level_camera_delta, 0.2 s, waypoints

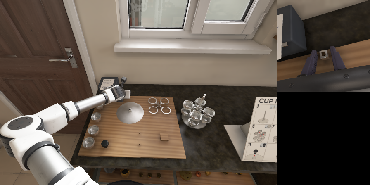R -100 600 626, 5 70 71, 100 0 -7, 32. Base. Head -15 43. Camera 640, 0 68 73, 100 0 0

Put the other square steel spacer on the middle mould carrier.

R500500500500500500468 B500500500 E499500
